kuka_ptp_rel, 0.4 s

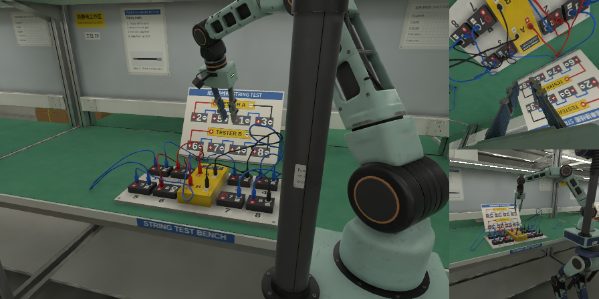R joints -51 29 7 77 -27 66 77, 449 439 1102, 39 -6 -92, 18 98 1, 28. Torso joints 352. Base. Camera -438 103 1357, 86 34 -37, 37 -93 -1

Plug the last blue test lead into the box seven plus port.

PTP_REL {A1 15.98, A2 -5.30, A3 0.32, A4 4.57, A5 16.10, A6 4.43, A7 -12.11}
